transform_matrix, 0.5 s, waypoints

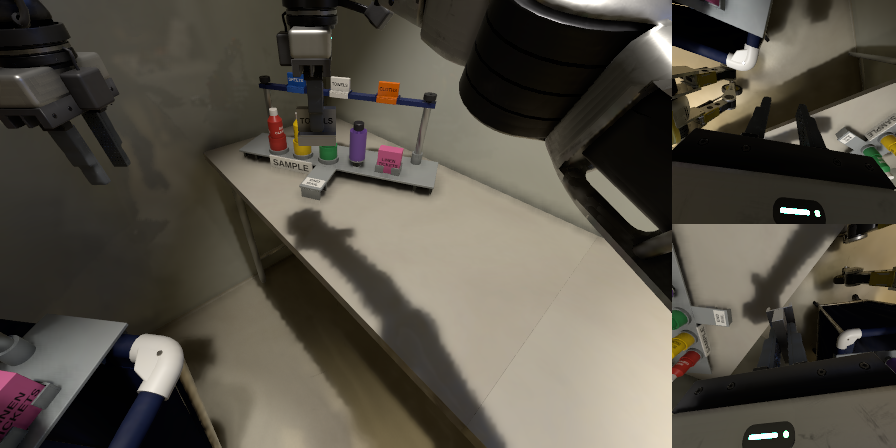R 543 29 327, 0 0 -100, -100 0 0, 11. L 440 303 305, 0 0 -100, 100 0 0, 36. Base. Head 0 42. Camera 124 0 486, 74 0 -67, 0 -100 0
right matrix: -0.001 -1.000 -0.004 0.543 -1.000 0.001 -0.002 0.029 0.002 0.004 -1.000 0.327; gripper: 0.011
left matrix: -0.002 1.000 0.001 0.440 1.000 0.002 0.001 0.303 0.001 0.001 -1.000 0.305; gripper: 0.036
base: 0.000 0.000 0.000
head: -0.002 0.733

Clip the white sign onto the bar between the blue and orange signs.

right matrix: -0.001 -1.000 -0.003 0.543 -1.000 0.001 -0.003 0.030 0.003 0.003 -1.000 0.327; gripper: 0.000
left matrix: -0.001 1.000 0.002 0.439 1.000 0.001 0.002 0.304 0.002 0.002 -1.000 0.305
base: 0.000 0.000 0.214
